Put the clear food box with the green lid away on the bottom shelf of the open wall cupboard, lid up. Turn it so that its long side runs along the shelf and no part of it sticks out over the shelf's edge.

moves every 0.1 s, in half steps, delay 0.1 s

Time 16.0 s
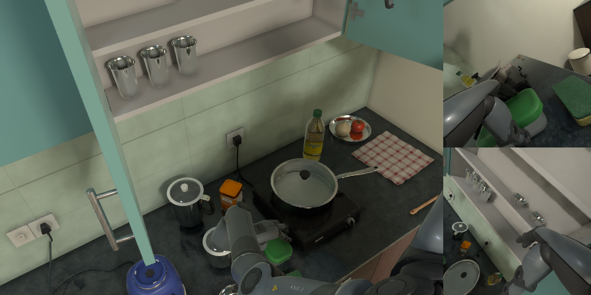C543 R578592468500600499426501567096t517487622i529606624m506607625r482607621e670582417 L525761413520597512416523450078t516491624i529396624m506397623r483399621e511668329

hold
L498502499t505470496i498515504r500504501
Lt502490500i499505502r500501500
L500500500t499501500i500499500r500499500
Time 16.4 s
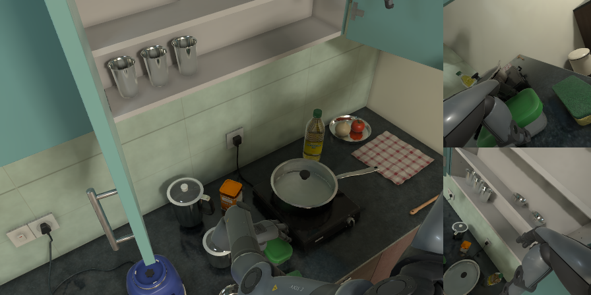C543 R577592468500600499426501567096t517487622i529606624m506607625r482607621e670582417 L525761413520597511416523450078t517491624i529396624m506397623r482398621e511668329

L502500501t499502500m500498500
Lt499502500i500499500m500497500r500498500
Lt500502500i500498499m500497500r500498500
L502500501t500506499i501494497m500495500r499495499
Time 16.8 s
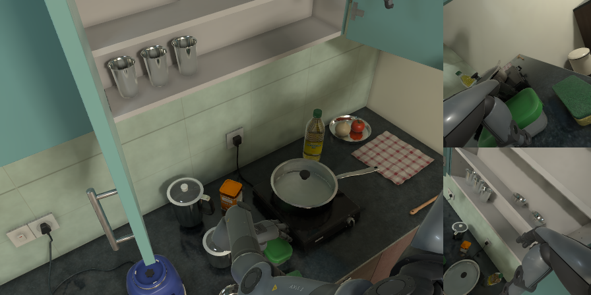C543 R577592468500600499426501567096t517487622i529606624m506607625r482607621e670582417 L525761413520597511416523450084t516495624i529394623m506395623r482396621e511668329

Lt501512499i501493496r499493498
L502504501t501513500i500496498m500499501r500496499
L500508500i500500499m500502501r500499500
L498510499t500503500i500503502m500504501r500503501
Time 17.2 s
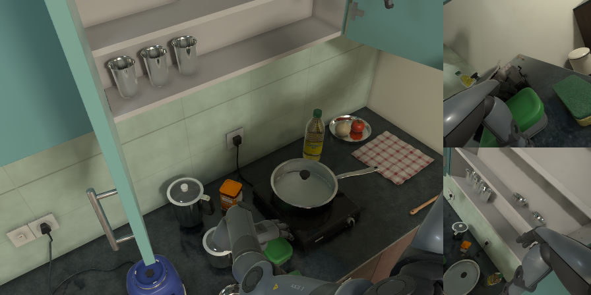C543 R577592468500600499426501567096t517487622i529606624m506607625r482607621e670582417 L525762413520597512416523450096t517508623i530388620m506392624r482390620e512668330

L500508500t500495501m500502501r500504501
L498506499t500488500i499507503m500506500r501508501
Lt500487500i499512503m500511500r501511500
L498500499t500490500i500500501m500512500r501512500
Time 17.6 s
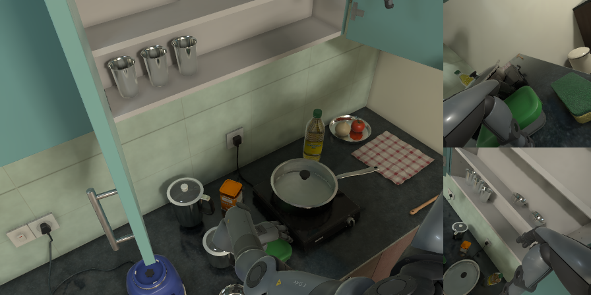C543 R577592468500600499426501567096t517487622i529606624m506607625r482607621e670582417 L525763413520597512416523450088t517500624i529394623m506397625r482397621e514668332

L497500498t500494500m500512500r501512500
Lt500499500i500500501m500503500r500501500
L498500499t500486500i499514503r500502500
Lt501473498i498521504m500504500r500504501
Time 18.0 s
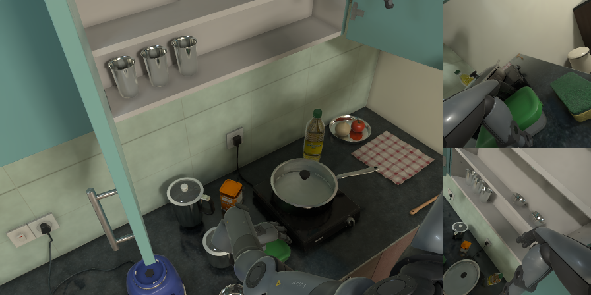C543 R577592468500600499426501567096t517487622i529606624m506607625r482607621e670582417 L525763413520597512416523450080t517497623i529394624m506406625r483404621e514668332

Lt502464496i498522503m500508500r500506501
Lt502466496i499518502m500509500
Li499517502
hold
Li499516503
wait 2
L500486500
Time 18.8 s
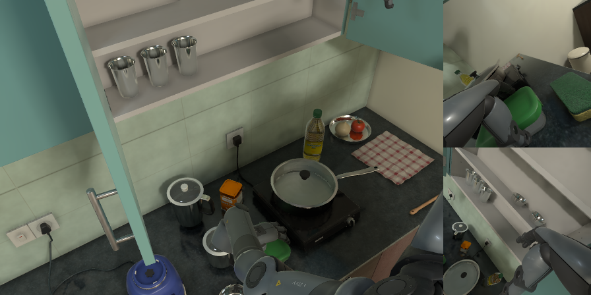C543 R577592468500600499426501567096t517487622i529606624m506607625r482607621e670582417 L525763412520597511416523450074t516493623i529399624m506406625r483404621e514668332

L500470500i499518503
L498450499
L501434496
L504426491e444482448
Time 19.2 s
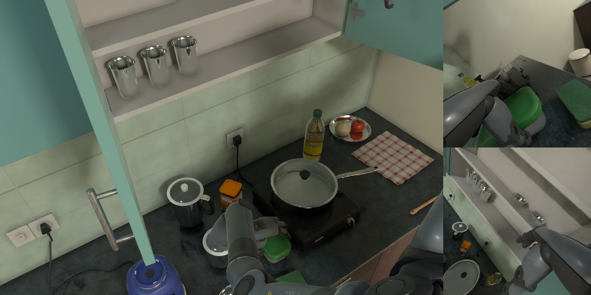C543 R577592468500600499426501567096t517487622i529606624m506607625r482607621e670582417 L524755413520597511416523450074t516493623i529399624m506406625r483404621e508668325

L509426487e448476453
L511436488
L510452490
L506474492
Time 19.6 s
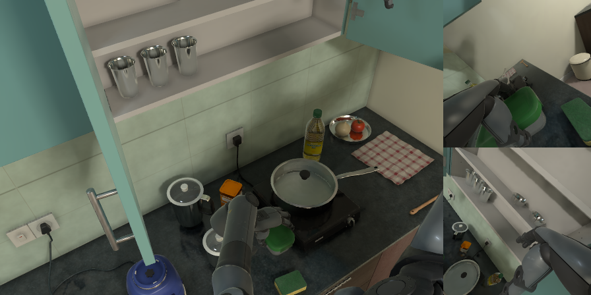C543 R577592468500600499426501567096t517487622i529606624m506607625r482607621e670582417 L526740410519597511416523450074t516493623i529399624m506406625r483404621e497664315

hold
hold
hold
L500480503500494500500
L500460507500488500500i499518503r500506501
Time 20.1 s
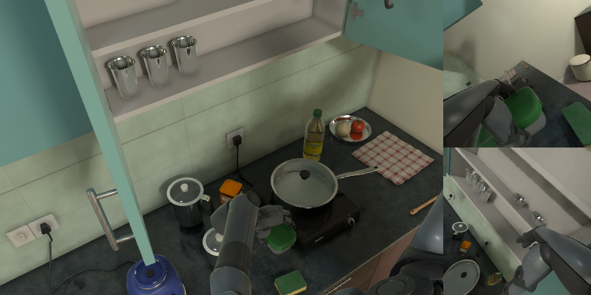C543 R577592468500600499426501567096t517487622i529606624m506607625r482607621e670582417 L527738409520597511416523450074t516493623i529399624m506406625r483404621e495663313

L498440513500480500500i499518503r500506501
L501426520501474498500i499518503r500506501
L501418530501470498500t503468496i500517503r500506501e472464485
L502414536500466500500i500517503r500506501e473462493
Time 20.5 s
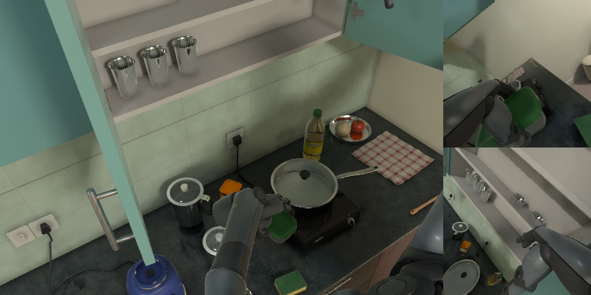C543 R577592468500600499426501567096t517487622i529606624m506607625r482607621e670582417 L526724413518597515426523437074t516493623i529399624m506406625r483403621e489656308

L501414540500464500500i500517503r500506500
L501418540500462500500i500518503r500505500
L501420540500462500500i500518503r500505500
L502420538501464498500i500518503r500506501
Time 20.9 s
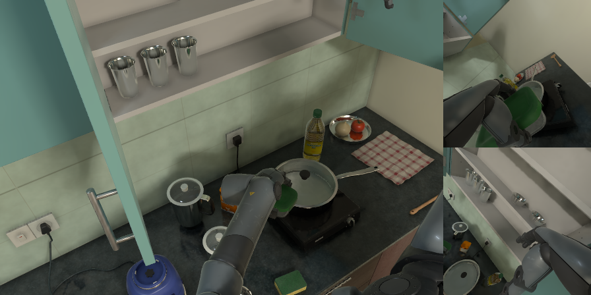C543 R577592468500600499426501567096t517487622i529606624m506607625r482607621e670582417 L526708421513597518444522421074t517493623i529399624m506406625r483403621e486652308

L502422538501464498500i500518503r500507501
L501426537500462500500i500517503r500507501
L503428537502462501500i500517503r500506501
L502428536502464501500i500517503r500506501
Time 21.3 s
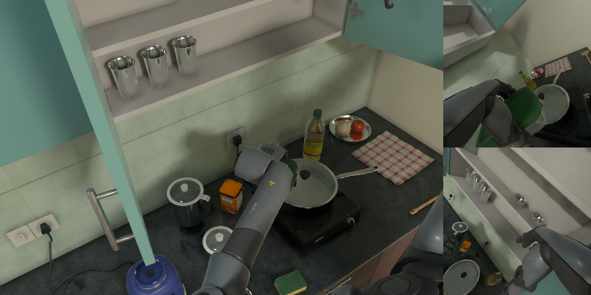C543 R577592468500600499426501567096t517487622i529606624m506607625r482607621e670582417 L526690429508597521468523408074t517493623i529399624m506406625r483404621e488653311

L503428534500464500500i500517503r500506501
L504432532500464500500i500517503r500506501
L505436531500464500500i500517503r500506500
L506434529502464501500i500517503r500505500
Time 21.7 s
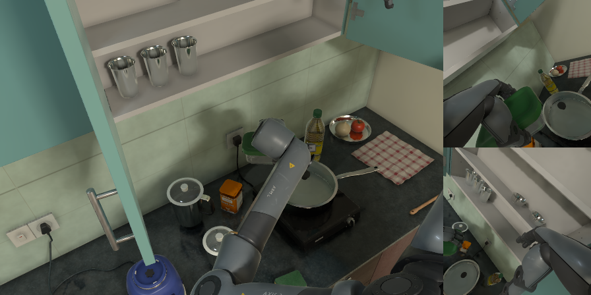C543 R577592468500600499426501567096t517487622i529606624m506607625r482607621e670582417 L527675437502597523495523403074t517493623i529399624m506406625r483403621e492654320

L506436526502464501500i500517503r500505500
L506438526500464500500i500517503r500506501
L507438525499464502500i500517503r500507501
L508440523499464502500i500517503r500507501
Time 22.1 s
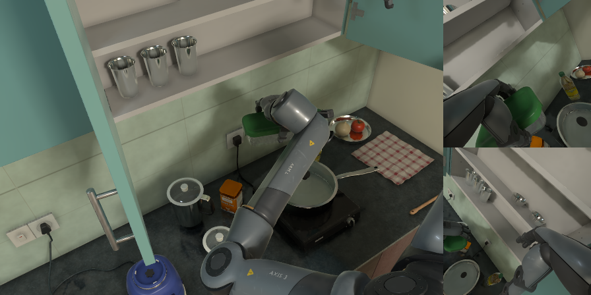C543 R577592468500600499426501567096t517487622i529606624m506607625r482607621e670582417 L528659444495597522525523406074t517493623i529399624m506406625r483403621e498649335

L508446520500466500500i500517503r500506501
L507454517502470501500t502468496i500517503r500506501e514456542
L505464511500478503500i500517503r500506501e505454531
L503474507499486502500i500517503r499506501e504462522
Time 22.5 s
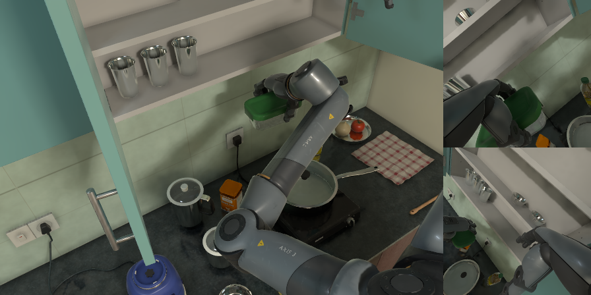C543 R578592468500600499426501567096t517487622i529606624m506607625r482607621e670582417 L529649448490597521546523414074t517493623i529399624m506406625r483403621e502643344

L502486504500492500500i500517503r499506500
Li500517503r499505500
Li500517503r499506501
Li500517503r500507501
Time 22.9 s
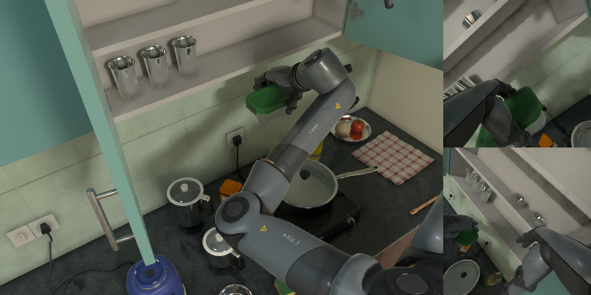C543 R577592468500600499426501567096t517487622i529606624m506607625r482607621e670582417 L530646449488597520552523418074t517493623i529399624m506406625r483403621e503638347

L500498497i500516503r499507501
L498484499502500501500i500516503r499506501e488478499
L496468502505500503500i500516503r499506501e483462500
L497450505508500503500i501517503r499506501e488460504
L497438505509500504500i501517503r499505500
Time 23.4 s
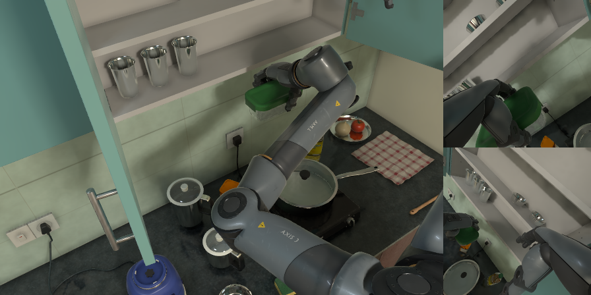C543 R577592468500600499426501567096t517487622i529606624m506607625r482607621e670582417 L529642449487597521551525418074t517493623i529399624m506406625r483403621e501634347

L495426507510502507500i501517503r499505500
L491422513510502507500i501517503r499506501
L484426526511500505500i501516502r499507501
L476438537511500505500i501516502r499506501
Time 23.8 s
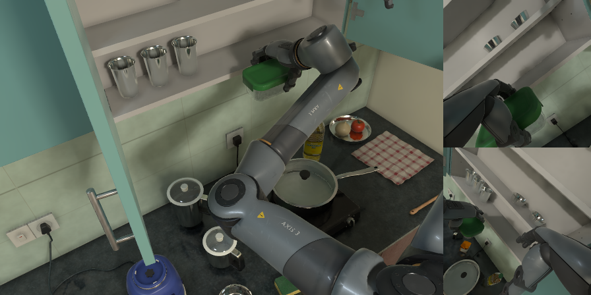C543 R577592468500600499426501567096t517487622i529606624m506607625r482607621e670582417 L528627451483594528550533420074t516493623i529399624m506406625r483403621e500626348

L467466553508500506500i501516503r499506501e510462514
L459492564i501515503r499506501e509456511
L460506563i501515503r499506501e516466516
L465510553i501516503r499506501e520484517
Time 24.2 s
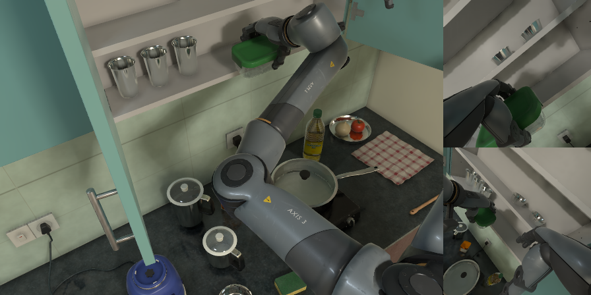C543 R577592468500600499426501567096t517487622i529606624m506607625r482607621e670581417 L520619464480592533549539422074t517493623i529399624m506406625r483403621e504616353

L474510540i501516503r499506501e519496511
L483508527i501516503r499505500e513494509
L491504513i501516503r499505500e508500506
Li501516503r499506500e502502504
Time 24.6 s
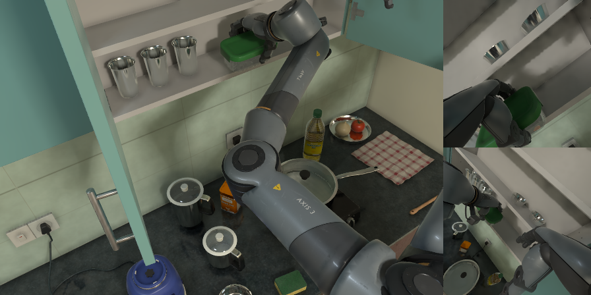C543 R577592469500600499426501567096t517487622i529606624m506607625r482607621e670582417 L515620472480592533549539422074t517493623i529399624m506406625r483403621e507614355

Li501516503r499507501
L500500497502500501500i501516503r499507501
Li501516502r499507501
L500500500i501516502r499506501
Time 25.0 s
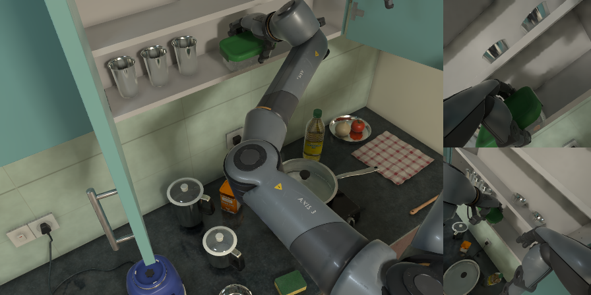C543 R577592468500600499426501567096t517487622i529606624m506607625r482607621e670582417 L514621473480592534548540422074t517493623i529399624m506406625r483403621e507615355

Li501515502r499506501
Li501514503m499510500r499506501
Li501514503m499510500r499506501
L500498500i501515503m499510500r499506501
L495500511502500501500i501515502m499510499r499506501
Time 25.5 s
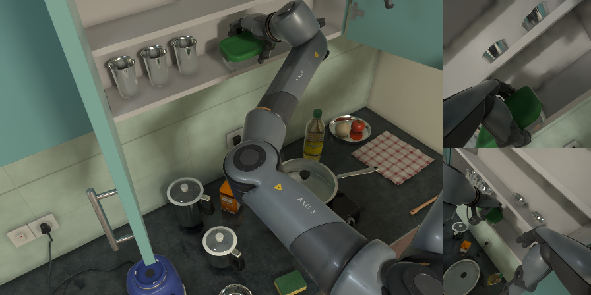C543 R577592468500600499426501567096t517487622i529606624m506607625r482607621e670582417 L514621473480592534548540422074t517493623i529399624m506406625r483403621e507615355

L489502522503500502500i501515502m499510499r499506501
L487502525503500502500i501515502m499510499r499506501
L487502525504500501500i501514503m499510500r499506501
L488500524i501514503m499510500r499506501
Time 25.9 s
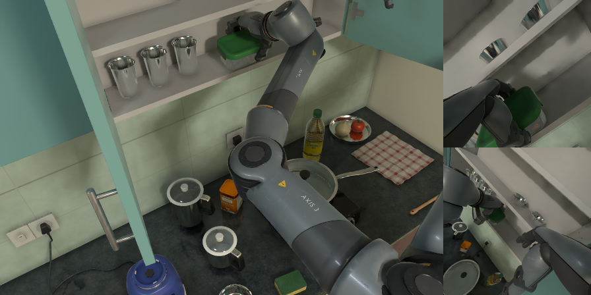C543 R577592468500600499426501567096t517487622i529606624m506607625r482607621e670582417 L512621478479591536548542423073t517493623i528400624m506406625r483403621e510614357

L486498520i501514503m499510500r499506500
L490498515i501515503m499510500r499505500
L491500513i501515503m499510500r499506501
L494502513497500500500t503469496i502515502m499510499r499507501
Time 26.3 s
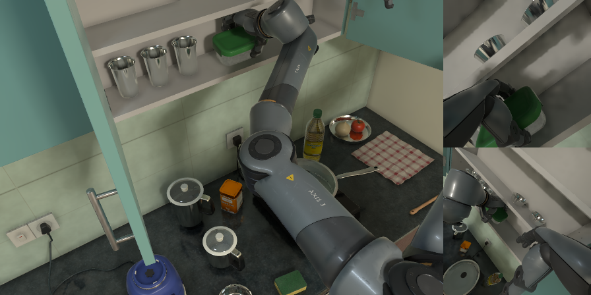C543 R577592468500600499426501567096t517487622i529606624m506607625r482607621e670582417 L510621482479591537548542423074t517493623i529399624m506406625r483403621e513613359

L495502511497500498500i502515502m499510499r499507501
L495504507495500497500i502515502m499510499r499506501
L498504503495500497500i502514503m499509500r499506501
L499502502495500497500t502469496i502514503m499510500r499506501
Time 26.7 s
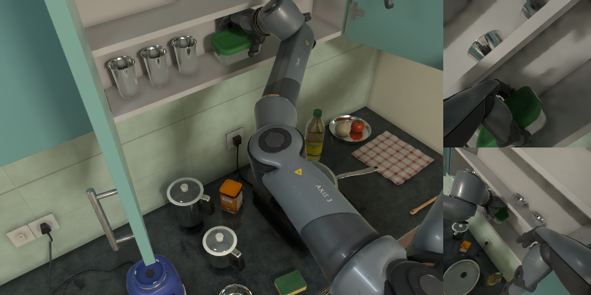C543 R577592468500600499426501567096t517487622i529606624m506607625r482607621e670582417 L509622484480592533549539422073t517493623i528400624m506406625r483403621e518611361

L499504502493500495500i502514503m499510500r499506500
L499504502492500497500i502515503m499510500r499506500
L498504503492500497500i502515503m499510500r499506501e521480508
L498504503493500495500t501469496i502515503m499510500r499507501e520478507
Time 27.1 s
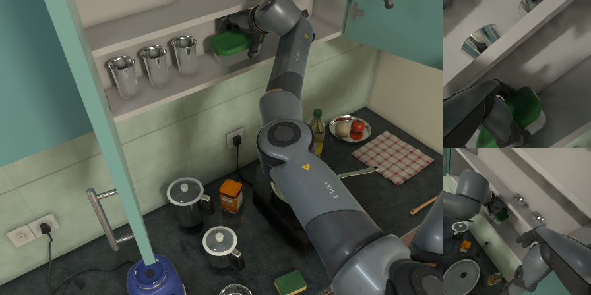C543 R577592468500600499426501567096t517487622i529606624m506607625r482607621e670581417 L508624485483594529550533420074t517492623i529399624m506406625r483403621e522608363

L497502500495498497500i502515503m499510500r499507501e518486506
Li502515502m499510499r499506501e509492504
Li502515502m499510499r499506501
Li502515502m499510499r499506501
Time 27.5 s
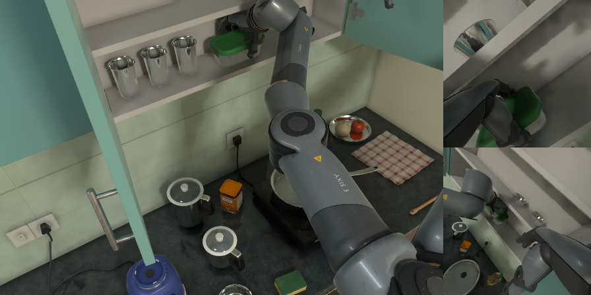C543 R577592468500600499426501567096t517487622i529606624m506607625r482607621e670581417 L508624485485596525551530419074t517492623i529399624m506406625r483403621e525606364

Li502514503m499510500r499506501
Lt502469496i502513503m499510500r499506501
Li502514503m499510500r499506501
L500498500i502515503m499510500r499506501e497488498
Li502515503m499510500r499506501e493478495
